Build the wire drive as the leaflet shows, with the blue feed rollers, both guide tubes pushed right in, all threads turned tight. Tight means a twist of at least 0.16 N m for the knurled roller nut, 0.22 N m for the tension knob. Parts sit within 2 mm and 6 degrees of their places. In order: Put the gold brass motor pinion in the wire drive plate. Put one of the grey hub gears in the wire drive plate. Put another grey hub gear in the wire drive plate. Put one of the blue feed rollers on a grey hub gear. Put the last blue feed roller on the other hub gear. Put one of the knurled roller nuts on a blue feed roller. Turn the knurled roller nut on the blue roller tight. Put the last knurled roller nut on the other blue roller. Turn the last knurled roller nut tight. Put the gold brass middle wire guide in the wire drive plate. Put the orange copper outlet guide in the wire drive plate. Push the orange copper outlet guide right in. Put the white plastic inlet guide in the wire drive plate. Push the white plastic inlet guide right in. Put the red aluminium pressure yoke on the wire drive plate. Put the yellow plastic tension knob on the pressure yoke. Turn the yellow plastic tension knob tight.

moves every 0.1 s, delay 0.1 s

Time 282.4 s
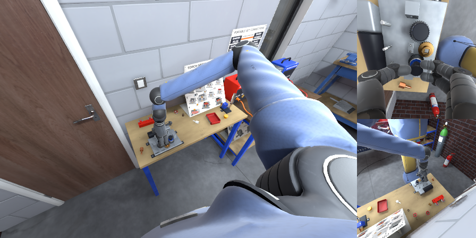C546 R468685374492600496544500410019t500477659i515517660m485520659e571555397

R499501498501546500500
R499501498501546501500
R499501498501547501500e498509499
R499501498501547500500
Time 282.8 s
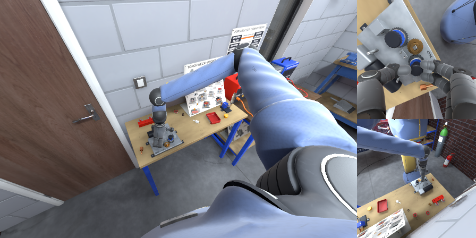C546 R468683374490600502478500402019t500477659i515517660m485520659e573557397

R498501498501546500500
R498501498501546500500e490509501
R498501499501546499500
R498501499501546499500
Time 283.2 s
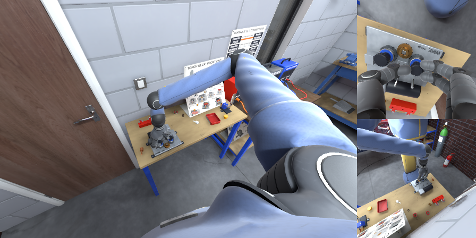C546 R467685374494600508416499445019t500477659i515517660m485520659e567562398

R498501499501546499500e484507501
R498501499501545499500
R498501500501546499500e485506501
R498501500501547499500
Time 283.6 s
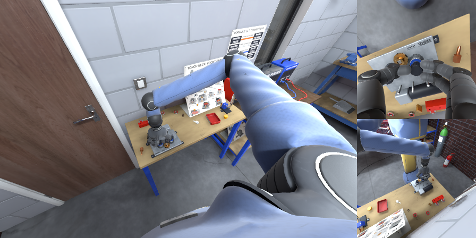C546 R467685374499600509400499501019t500477659i515517660m485519659e563564398

R498501500501547499500t500514493i500488495m500489495e487504501
R499501500500544499500t500506497i500495498m500495498e485489502
R499501500500538499500t500499500i500501500m500501500e480474502
R499501500500524499500t500498500i500502500m500502500e485477502
